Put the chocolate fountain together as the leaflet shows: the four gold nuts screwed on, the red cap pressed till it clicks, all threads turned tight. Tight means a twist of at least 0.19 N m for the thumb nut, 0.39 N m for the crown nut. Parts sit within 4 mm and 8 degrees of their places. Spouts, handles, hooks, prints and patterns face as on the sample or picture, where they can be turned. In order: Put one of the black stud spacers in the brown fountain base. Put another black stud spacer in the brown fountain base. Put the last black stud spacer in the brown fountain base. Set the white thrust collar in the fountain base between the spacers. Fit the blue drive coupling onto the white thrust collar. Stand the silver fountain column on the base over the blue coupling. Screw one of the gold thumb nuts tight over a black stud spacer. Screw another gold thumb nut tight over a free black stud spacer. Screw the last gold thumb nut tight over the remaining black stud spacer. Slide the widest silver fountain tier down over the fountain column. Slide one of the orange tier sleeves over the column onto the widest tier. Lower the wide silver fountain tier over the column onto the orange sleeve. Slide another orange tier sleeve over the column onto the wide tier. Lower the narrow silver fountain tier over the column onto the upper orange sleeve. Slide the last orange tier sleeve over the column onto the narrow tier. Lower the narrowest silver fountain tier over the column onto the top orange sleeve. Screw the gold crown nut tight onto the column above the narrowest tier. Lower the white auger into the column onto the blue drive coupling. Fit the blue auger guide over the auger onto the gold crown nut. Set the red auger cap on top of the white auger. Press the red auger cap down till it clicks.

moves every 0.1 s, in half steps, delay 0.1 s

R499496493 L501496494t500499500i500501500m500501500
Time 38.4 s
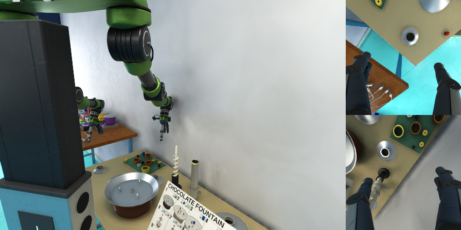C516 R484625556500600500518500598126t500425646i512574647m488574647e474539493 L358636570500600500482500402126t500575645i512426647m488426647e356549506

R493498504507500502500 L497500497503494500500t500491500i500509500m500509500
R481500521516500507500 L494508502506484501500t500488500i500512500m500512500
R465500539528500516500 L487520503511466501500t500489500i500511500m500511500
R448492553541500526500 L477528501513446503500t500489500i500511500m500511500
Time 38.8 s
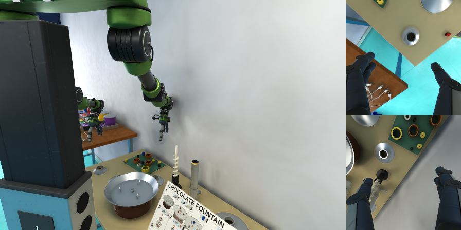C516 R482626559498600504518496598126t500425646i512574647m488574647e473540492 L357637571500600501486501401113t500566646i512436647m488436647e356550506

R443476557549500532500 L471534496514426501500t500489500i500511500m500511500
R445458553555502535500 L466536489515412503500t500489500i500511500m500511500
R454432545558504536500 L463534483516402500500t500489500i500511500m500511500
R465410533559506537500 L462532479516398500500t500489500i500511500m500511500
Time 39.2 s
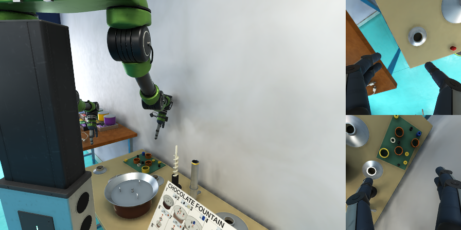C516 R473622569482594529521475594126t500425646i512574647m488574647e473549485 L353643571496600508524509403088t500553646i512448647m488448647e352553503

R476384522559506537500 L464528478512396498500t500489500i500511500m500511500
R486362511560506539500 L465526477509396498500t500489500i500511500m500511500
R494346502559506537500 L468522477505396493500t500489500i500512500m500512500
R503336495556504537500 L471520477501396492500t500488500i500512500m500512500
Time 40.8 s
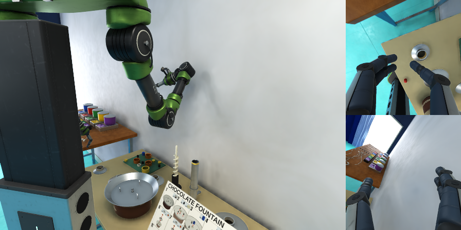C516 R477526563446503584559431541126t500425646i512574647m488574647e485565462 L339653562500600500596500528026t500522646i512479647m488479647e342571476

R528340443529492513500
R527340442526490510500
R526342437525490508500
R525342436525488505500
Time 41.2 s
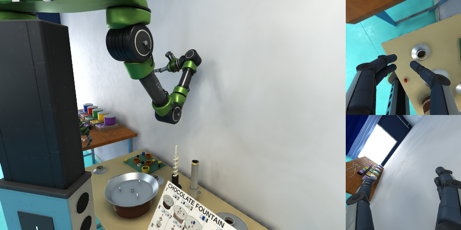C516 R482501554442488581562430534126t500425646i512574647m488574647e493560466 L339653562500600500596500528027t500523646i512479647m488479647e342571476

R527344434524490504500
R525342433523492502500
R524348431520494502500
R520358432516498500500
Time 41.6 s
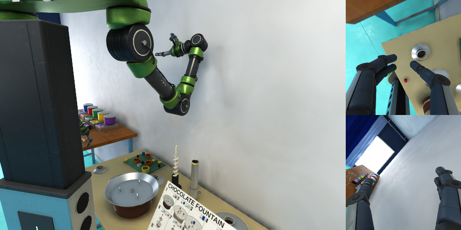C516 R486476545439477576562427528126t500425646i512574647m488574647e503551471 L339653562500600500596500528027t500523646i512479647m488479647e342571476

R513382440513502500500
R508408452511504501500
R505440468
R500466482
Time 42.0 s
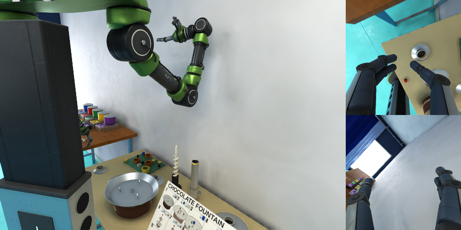C516 R489458536439472574562425523126t500425646i512574647m488574647e512541474 L340653562500600500596500528027t500523646i512479647m488479647e342571476

hold
hold
hold
hold
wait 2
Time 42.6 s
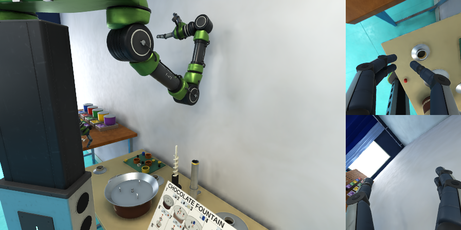C516 R489455535440471574563425522126t500425646i512574647m488574647e514539474 L339653562500600500596500528027t500523646i512479647m488479647e342571476

R498498494 L499498496
R498498494
L497498497
L497498497
R499498496
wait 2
B500500499
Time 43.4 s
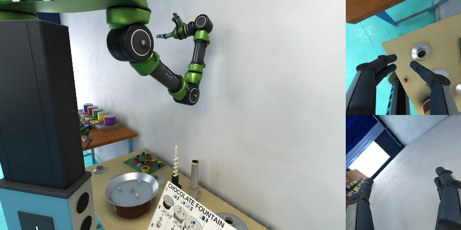C516 R489455534440471574563425522126t500425646i512574647m488574647e514539474 L339653562500600500596500528027t500523646i512479647m488479647e342571476

B502503492
B506508481
B510513467
B514518455
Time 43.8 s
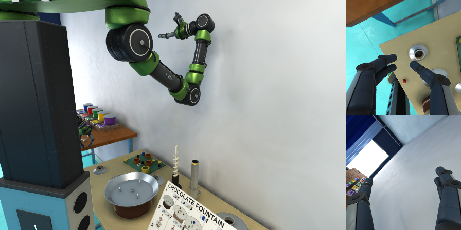C516 R492455532442470576564425519126t500425646i512574647m488574647e514539473 L344652565500600500597500525027t500523646i512479647m488479647e343571479

B518522444
B521526435
B523528428
B525529423
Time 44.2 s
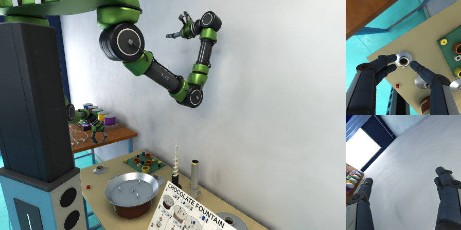C516 R504455526456471585566425508126t500425646i512574647m488574647e516539463 L363653583500600500600500508027t500523646i512479647m488479647e348571496

B526529421
B525529422
B524528425
B522526430
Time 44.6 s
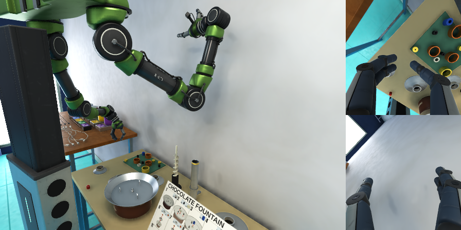C516 R519455513477471593566425493126t500425646i512574647m488574647e516539449 L395653601500600500599500485027t500523646i512479647m488479647e360571519

B520524437
B516521447
B513516458
B509511471
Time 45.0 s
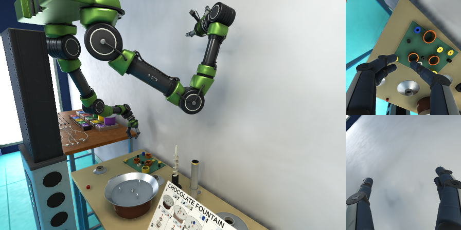C516 R527455502492471595564425483126t500425646i512574647m488574647e514539438 L419653608500600500595500469027t500523646i512479647m488479647e373571536

L499496496 B505506484
hold
hold
hold
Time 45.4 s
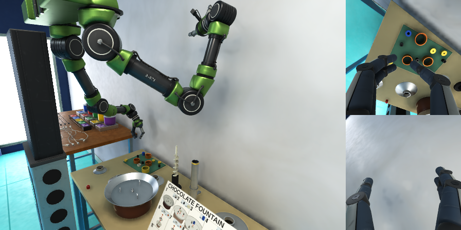C516 R530455498497471596563425479126t500425646i512574647m488574647e513539434 L428653610500600500593500464027t500523646i512479647m488479647e378572540

hold
hold
hold
R498502501 L498502500
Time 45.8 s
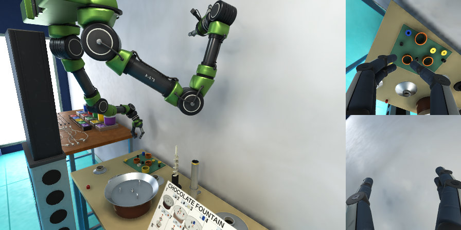C516 R530455497497471596563425479126t500425646i512574647m488574647e513539435 L428652610500600500593500464027t500523646i512479647m488479647e378571540

R497512497e500514502 L499512498e501512502
R495526495e500528502 L497526497e501528502
R495544495e500546502 L497544497e503542505
R497560497e496560501 L498560500e504548507
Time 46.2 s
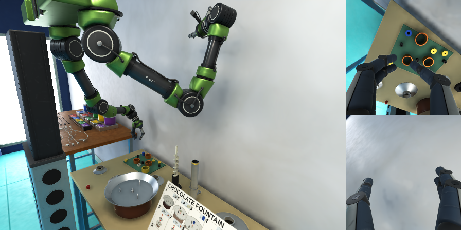C516 R530457498497471596563425479126t500425646i512574647m488574647e513540435 L428654610500600500593500464027t500523646i512479647m488479647e378573540

R498564500e496564501 L498566500e504552507
R498566501e496564501 L500566500e504554507
R498560500e498560501 L498560500e503556505
R496558499e500558502 L498556500e503556505
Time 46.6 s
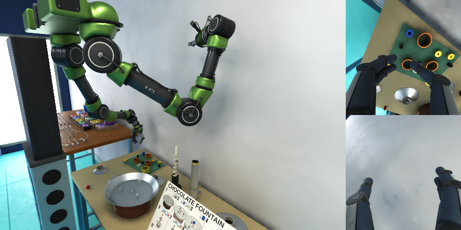C516 R530468498497471596563425479126t500425646i512574647m488574647e513550434 L428665610500600500593500464027t500523646i512479647m488479647e378581540

R497554497e501556502 L498554500e501556502
R497554497e501556502 L498554500e501556502
R497554497e501556502 L499554498e501556502
R498556500e500556502 L499556498e501556502
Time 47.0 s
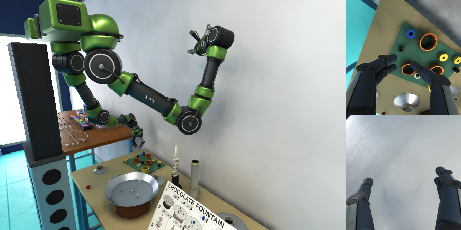C516 R530477498497471596563425479126t500425646i512574647m488574647e512559434 L428674610500600500593500464027t500523646i512479647m488479647e378590541

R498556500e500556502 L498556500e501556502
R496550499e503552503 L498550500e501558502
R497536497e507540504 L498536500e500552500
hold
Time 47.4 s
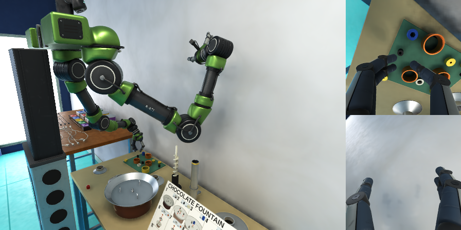C516 R530485498497471596563425479126t500425646i512574647m488574647e513568434 L428683610500600500593500464027t500523646i512479647m488479647e378599540

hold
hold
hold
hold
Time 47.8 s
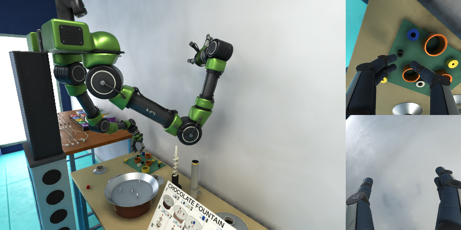C516 R530487498497471596563425479126t500425646i512574647m488574647e514571435 L428684610500600500593500464027t500523646i512479647m488479647e378604540

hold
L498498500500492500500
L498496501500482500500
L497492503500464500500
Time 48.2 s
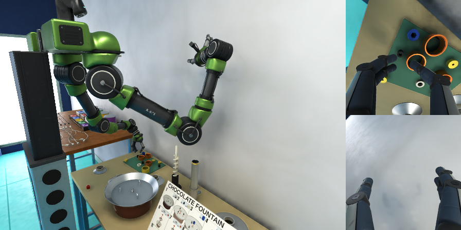C516 R530487498497471596563425479126t500425646i512574647m488574647e513571435 L428684610500600500594500466027t500523646i512479647m488479647e378604540

L497490503500448500500
L495486505500432500500
L494486507500422500500
L494488507502422499500
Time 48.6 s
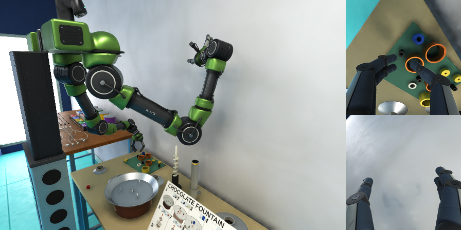C516 R530487498497471596563425479126t500425646i512574647m488574647e513571435 L427683611499600500600501493027t500523646i512479647m488479647e376606536

L497494505502428499500
L497506503502448499500
L498518500500468498500
L498518500500484500500
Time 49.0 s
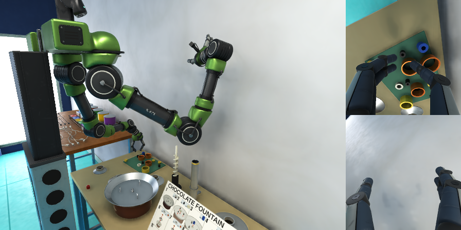C516 R530487497497471596563425479126t500425646i512574647m488574647e513571435 L427682612500600500596500529027t500523646i512479647m488479647e374608530

hold
hold
hold
hold
L498512500t500496500i500504500m500504500
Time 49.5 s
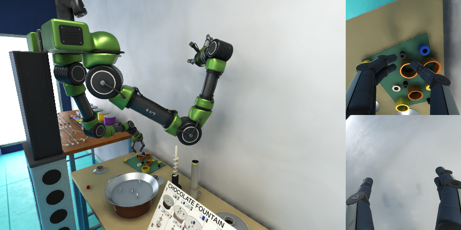C516 R530487498497471596563425479126t500425646i512574647m488574647e513571435 L427685612500600500594500533027t500523646i512479647m488479647e375608529

L498526500t500496499i500502500m500502500
L498542500t500496500i500503500m500503500
L498550501t500497499i500502499m500502499
L500548502t500494498i500505499m500505499
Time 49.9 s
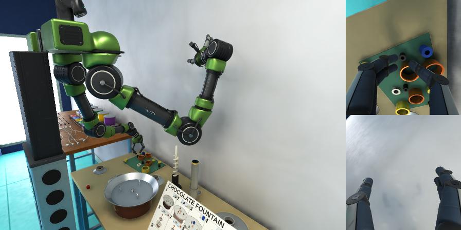C516 R530487498497471596563425479126t500425646i512574647m488574647e513571435 L426689612500600500594500533020t500519645i512481647m488481647e375608530

L498540500t500501500i500501500m500501500
L499526498t500501501
Lt500503501
L498504500
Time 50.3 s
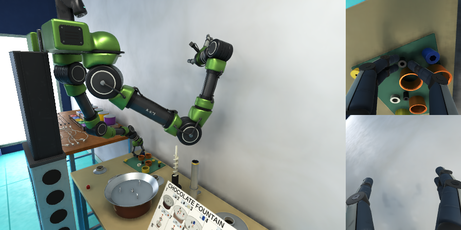C516 R530487498497471596563425479126t500425646i512574647m488574647e513571435 L427695612500600500594500533017t500518645i512483646m488483646e376607533

hold
hold
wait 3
Lt500496500i500504500m500504500
L500500500
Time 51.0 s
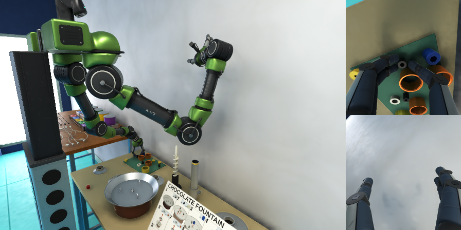C516 R530487498497471596563425479126t500425646i512574647m488574647e513571435 L426695612500600500594500533018t500519645i512483646m488483646e376607533

L500502500t500496500i500504500m500504500
Lt500496500i500504500m500504500
Lt500496500i500504500m500504500
L499496498t500496500i500504500m500504500
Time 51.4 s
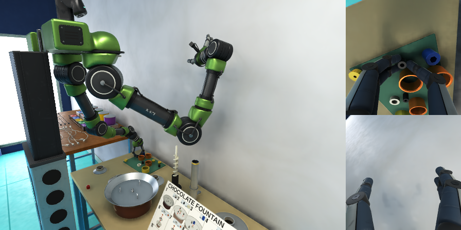C516 R530487498497471596563425479126t500425646i512574647m488574647e513571435 L427696612500600500594500533009t500514645i512487646m488487646e376606534

L499488498t500499500i500501500m500501500
L497478497t500496498i500503499m500503499
L498470500t500492496i500506497m500506497
L498468500t500490496i500507497m500507497
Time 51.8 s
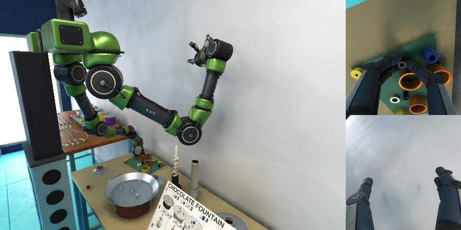C516 R530487498497471596563425479126t500425646i512574647m488574647e513571435 L427694612500600500594500533008t500513645i512488647m488488647e376607533

L498476500t500492496
Lt500491496i500507497m500507497
Lt500492497
hold
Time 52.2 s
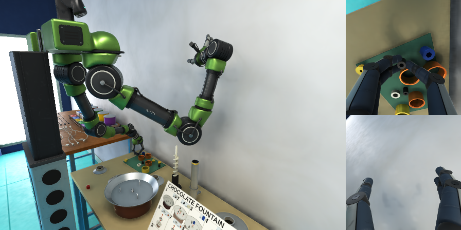C516 R530487498497471596563425479126t500425646i512574647m488574647e513571435 L427691612500600500594500533006t500511644i512489646m488489646e375607531

hold
L499484496500502500500
L499468487500506500500
L500446467501512502500
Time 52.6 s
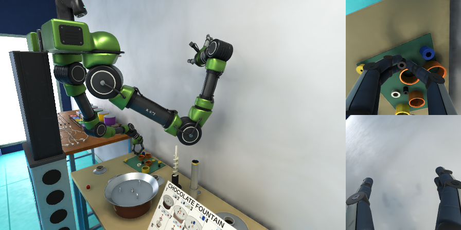C516 R530487498497471596563425479126t500425646i512574647m488574647e513571435 L427690612500600500594500533006t500512645i512489646m488489646e375607531

L502432441501520502500
L502426404501526504500
L504428373501530506500
L502434353501530506500
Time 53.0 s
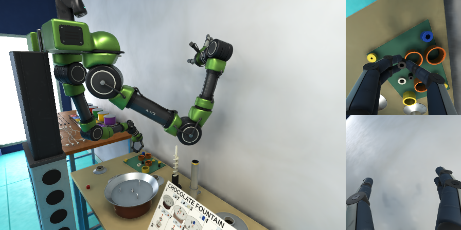C516 R530487498497471596563425479126t500425646i512574647m488574647e513571435 L427681605498600501597501525006t500512645i512489646m488489646e372610523

L503442340501530506500
L502448336499530506500
L503454334499530506500
L501456334499530506500
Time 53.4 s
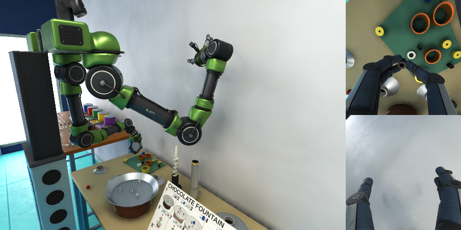C516 R530487497497471596563425479126t500425646i512574647m488574647e513571435 L428672581495600503600504509006t500512645i512489646m488489646e365613506

L501458334499530506500
L501460334497530503500
L501460334497530503500
L499462333495530503500
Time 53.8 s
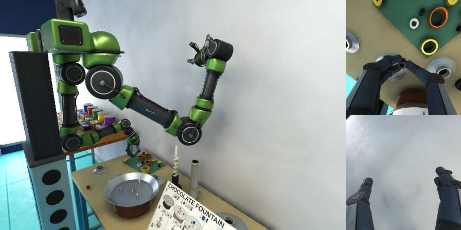C516 R530487497497471596563425479126t500425646i512574647m488574647e513571435 L428664552492600504599508491006t500512645i512489646m488489646e354612494

L499462333495532503500
L499464333496532501500
L499464333496532501500
L496466337496532501500
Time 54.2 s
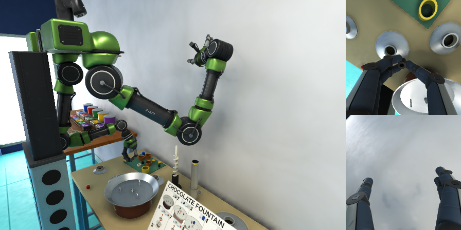C516 R530487497497471596563425479126t500425646i512574647m488574647e513571435 L429659530491600504597509476006t500512645i512489646m488489646e341610490

L495468339494532501500
L496472345494532499500
L496476347494532499500
L496482347494532499500
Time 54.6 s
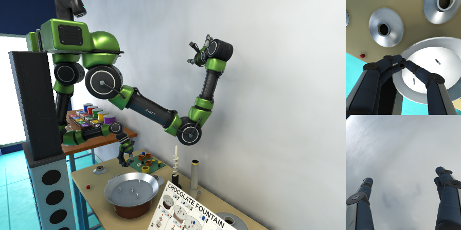C516 R530487497497471596563425479126t500425646i512574647m488574647e513571435 L428653502492600504590509458006t500512645i512489646m488489646e332608498

L495492349497534497500
L497514359499534498500
L496536378500534498500
L496552415500526498500
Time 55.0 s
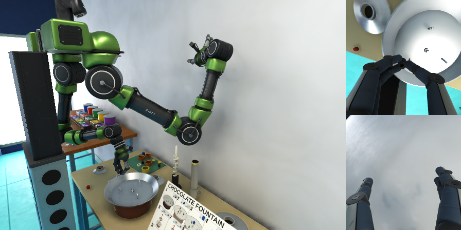C516 R530487497497471596563425479126t500425646i512574647m488574647e513571435 L428653479493600505581508442006t500512645i512489646m488489646e334609508

L498556450
L497542479
hold
hold
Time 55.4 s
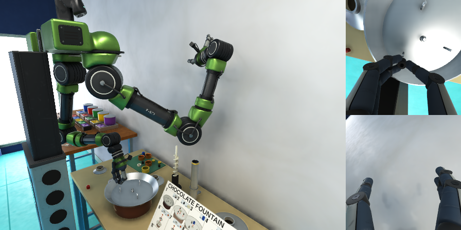C516 R530487497497471596563425479126t500425646i512574647m488574647e513571435 L428660471494600506576508435006t500512645i512489646m488489646e338609512

hold
hold
hold
L498508501
L497516503
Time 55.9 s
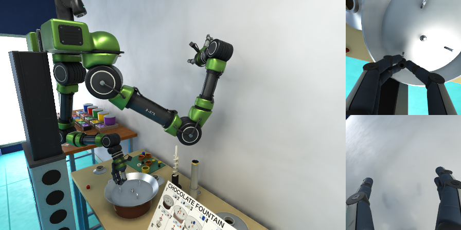C516 R530487497497471596563425479126t500425646i512574647m488574647e513571435 L428661471494600505576508435006t500512645i512489646m488489646e337609512

L497522503
L497526503
L500526502
L498530501
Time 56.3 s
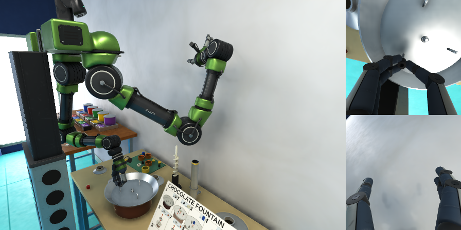C516 R530487497497471596563425479126t500425646i512574647m488574647e513571435 L428664472494600505576508435006t500512645i512489646m488489646e337609512

L498538500
L498544500
L498544500
L498538500
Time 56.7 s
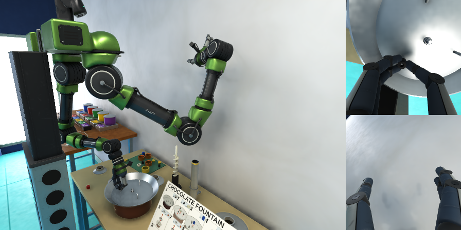C516 R530487497497471596563425479126t500425646i512574647m488574647e513571435 L428670472494600505576508435006t500512645i512489646m488489646e337609512

L498526500
hold
hold
hold
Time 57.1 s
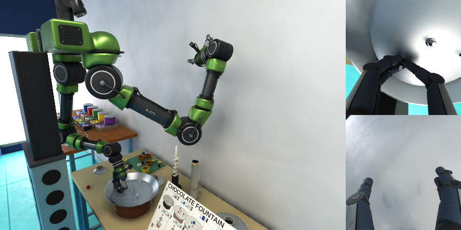C516 R530487497497471596563425479126t500425646i512574647m488574647e513571435 L428674472494600505576508435006t500512645i512489646m488489646e337609512

hold
Lt500496499i500504499m500504499
L498502500t500500501i500501500m500501500
Lt500502500i500498500m500498500
Lt500503500i500497500m500497500
L498500500t500504500i500496500m500496500
L498496501t500509500i500492500m500492500
L498482501t500511501i500492500m500492500
L499464504t500510501i500495500m500495500
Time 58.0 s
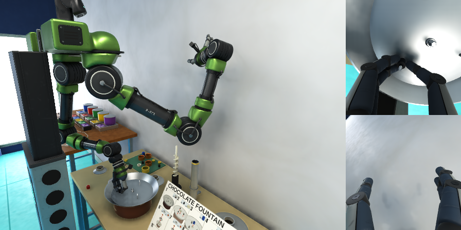C516 R530487497497471596563425479126t500425646i512574647m488574647e513571435 L428674472494600505576508435014t500515645i512484647m488484647e337609512

L506440520496496499500t500504500
L516428543495490497500
L533434576495484495500t500499500
L547452606495482495500
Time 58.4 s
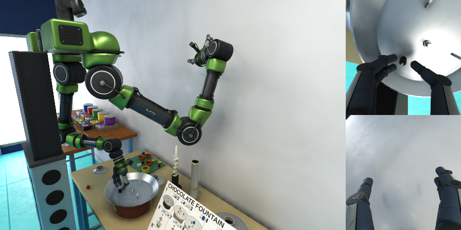C516 R530487497497471596563425479126t500425646i512574647m488574647e513571435 L428669473495600504576507436027t500524645i512479647m488479647e336609511

L556472628497480495500
L563486641498478493500
L565498649499478494500
L567506652501478494500
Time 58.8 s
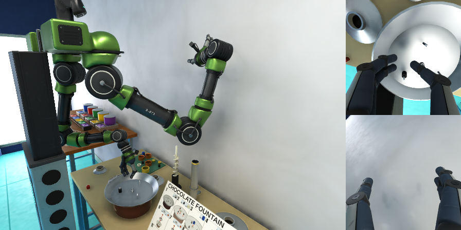C516 R530487497497471596563425479126t500425646i512574647m488574647e513571435 L437661492497600501583503445027t500523645i512479647m488479647e338610502

L566512654503480497500
L566516654503480497500
L566518654503480497500
L567522652502480499500
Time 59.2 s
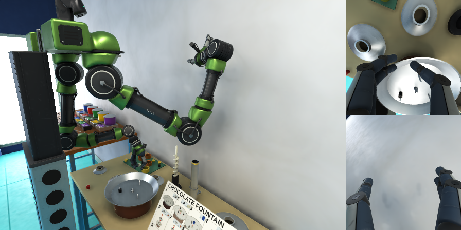C516 R530487497497471596563425479126t500425646i512574647m488574647e513571435 L448663515500600500589500454027t500523645i512479647m488479647e350612498

L567524652502480499500
L567526652502482499500
L565528651502482499500
L565532649502482499500
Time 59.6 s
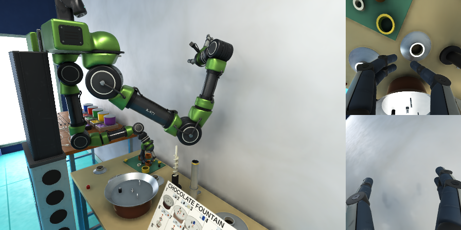C516 R530487497497471596563425479126t500425646i512574647m488574647e513571435 L458666536500600500593500463027t500523645i512479647m488479647e366613504

L564538647500480498500
L561546642500480500500
L551554623500482500500
L539560596500484500500
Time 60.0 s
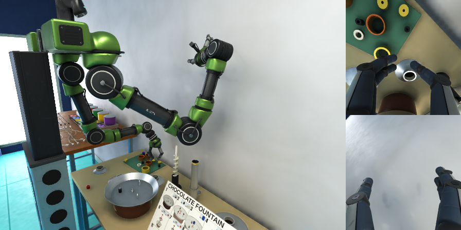C516 R530487497497471596563425479126t500425646i512574647m488574647e513571435 L469673562500600500597500474027t500523645i512479647m488479647e382610516

L524560561500488500500
L512554534
L503536513
hold
